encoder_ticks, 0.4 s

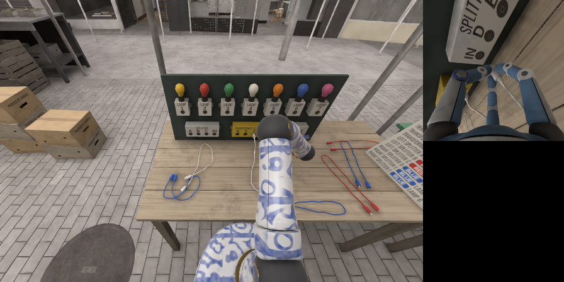R joints 0 57 -42 101 -51 -53 -124, 669 -245 104, 81 -1 -58, -58 1 -81, 12, tips 0 -12 146, 13 4 146, -14 4 146. Torso joints 569. Base. Head 0 46. Camera 21 151 775, 70 0 -72, 0 -100 0
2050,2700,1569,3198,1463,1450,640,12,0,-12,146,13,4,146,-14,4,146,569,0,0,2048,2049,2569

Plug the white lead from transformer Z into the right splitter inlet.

2041,2644,1547,3266,1436,1429,625,0,0,-11,145,7,3,143,-7,2,143,569,0,0,2048,2049,2569
